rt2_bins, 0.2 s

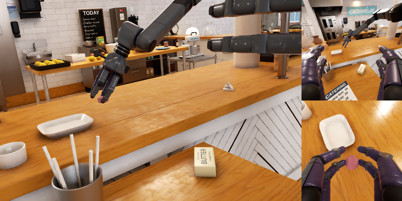R 531 -677 1013, 52 -22 -82, -39 -92 0, 32, tips 22 -25 176, 22 26 176, -22 27 176, -22 -27 176. L 560 41 1242, -25 -97 -7, -96 25 -13, 151, tips 22 88 176, 22 -88 176, -22 -88 176, -22 88 176. Camera 925 255 1268, -54 -79 -29, -81 58 -8

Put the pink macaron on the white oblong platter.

0 166 130 129 129 129 138 202 128 128 128 128 128 128 128 127 128 128 129 128 128 128 128 128 128 128 0 128 128 128 128 128 128 128 128 128 128 128 128
